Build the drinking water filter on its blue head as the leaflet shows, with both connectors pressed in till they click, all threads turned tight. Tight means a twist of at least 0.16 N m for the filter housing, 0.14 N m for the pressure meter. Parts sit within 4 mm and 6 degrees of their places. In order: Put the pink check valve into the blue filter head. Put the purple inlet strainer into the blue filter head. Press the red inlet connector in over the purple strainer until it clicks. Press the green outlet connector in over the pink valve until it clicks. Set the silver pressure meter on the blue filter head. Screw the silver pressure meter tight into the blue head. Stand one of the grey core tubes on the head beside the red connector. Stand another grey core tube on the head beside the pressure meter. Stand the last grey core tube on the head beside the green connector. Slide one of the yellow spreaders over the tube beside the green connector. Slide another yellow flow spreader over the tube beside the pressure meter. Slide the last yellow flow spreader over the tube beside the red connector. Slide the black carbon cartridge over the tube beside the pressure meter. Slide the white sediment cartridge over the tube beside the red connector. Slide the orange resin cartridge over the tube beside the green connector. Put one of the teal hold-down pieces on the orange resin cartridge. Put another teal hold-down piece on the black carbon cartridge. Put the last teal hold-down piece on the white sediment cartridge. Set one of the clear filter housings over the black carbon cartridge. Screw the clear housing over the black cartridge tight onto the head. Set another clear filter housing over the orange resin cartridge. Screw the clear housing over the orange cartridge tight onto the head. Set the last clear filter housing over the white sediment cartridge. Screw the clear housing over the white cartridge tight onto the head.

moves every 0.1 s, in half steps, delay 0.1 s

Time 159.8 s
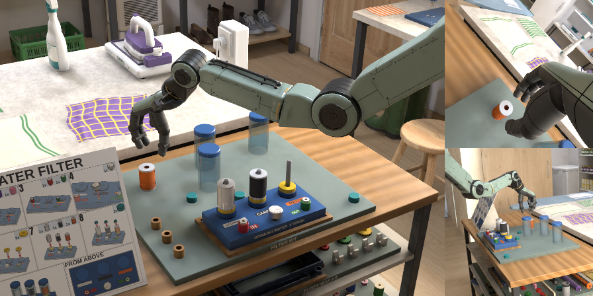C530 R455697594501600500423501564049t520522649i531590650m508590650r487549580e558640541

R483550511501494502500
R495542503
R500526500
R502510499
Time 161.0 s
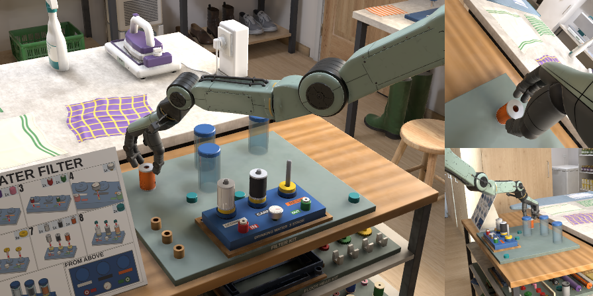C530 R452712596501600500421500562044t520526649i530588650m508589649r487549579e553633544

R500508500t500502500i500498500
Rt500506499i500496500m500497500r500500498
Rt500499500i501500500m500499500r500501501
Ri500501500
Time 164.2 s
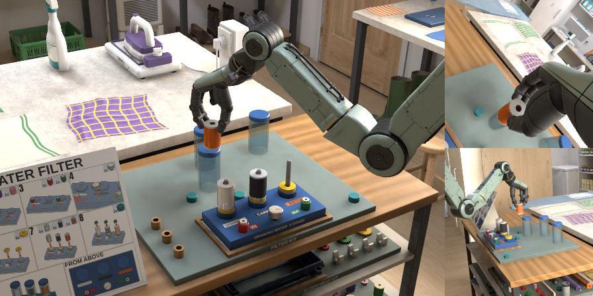C530 R500677586499600501421499562031t519530649i531579650m508581650r486552568e589665531

R607502476t501513497
R608504478
R604504478t501514497i499493498m500493497
R598504480
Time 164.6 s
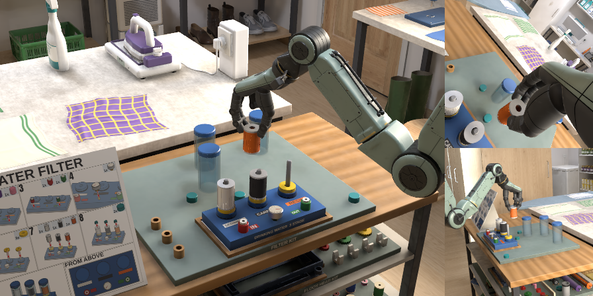C530 R523677581499600501421499562031t519530649i531579650m508581650r486552568e606671523

R586504482
R569504486t502515497i499493498
R548506489
R529508494
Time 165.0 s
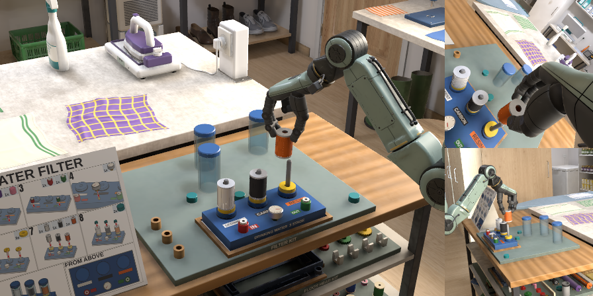C530 R539678577499600500421499562031t520530649i531579650m508580649r486552568e616674516

R513506499
hold
hold
hold
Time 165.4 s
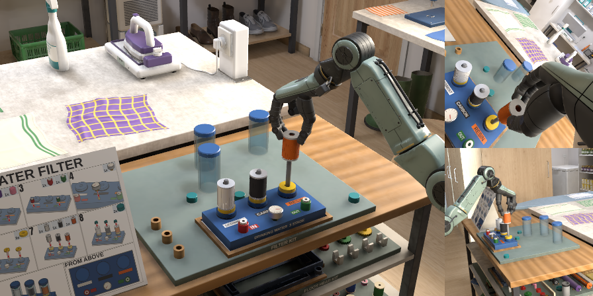C530 R541679577500600500421500562031t520530649i531579650m508580649r486552568e618674516

R498506501
R496512500
R497518499
R500524500
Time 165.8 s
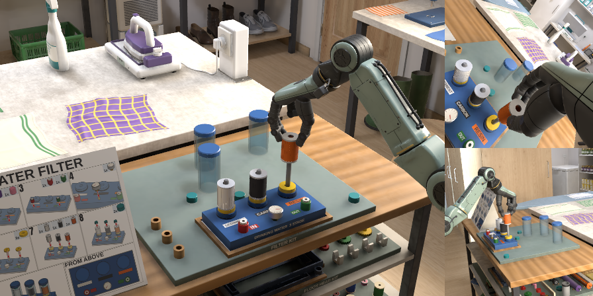C530 R540681577500600500421500562031t520530649i531579650m508580649r486552568e618674515

R500532500
R500540500
R502544499
R502544499
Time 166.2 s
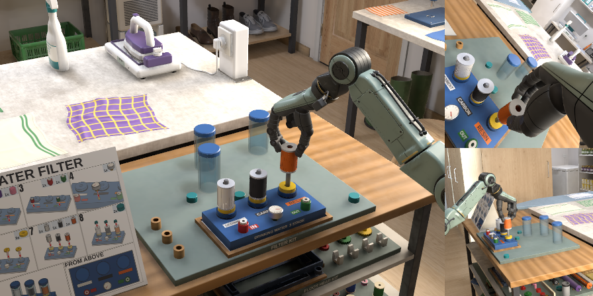C530 R540690577500600500421500562031t520530649i531579650m508580649r486552568e622675511

R500542500
R500536500
R500526500
R500516500
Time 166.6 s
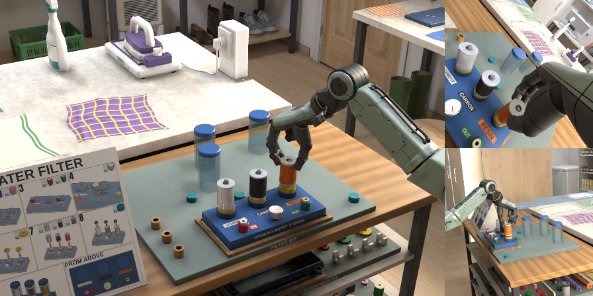C530 R540698577500600500421500562031t520530649i531579650m508580649r486552568e625675509

R500508500
hold
hold
Rt501512497i499495498m500495498
Rt500504499i500498499m500498499
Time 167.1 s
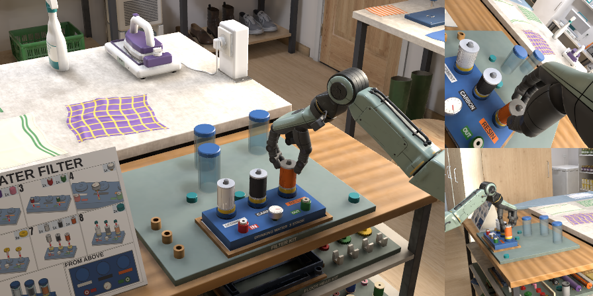C530 R540699577500600500421500562031t520530649i531579650m508580649r486552568e625675508

Rt500499500i500501500m500501500
hold
Rt500499500i500501500m500501500
Ri500501500m500501500
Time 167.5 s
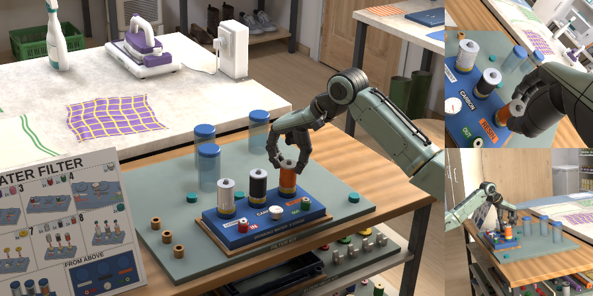C530 R540699577500600500421500562035t520528649i531581650m508582650r486552568e625675508

Rt500497500i500503500m500503500
Rt500494500i500508500m500506500r500498503
Rt500496500r501497507
Rr501497508
R500496500r500499507
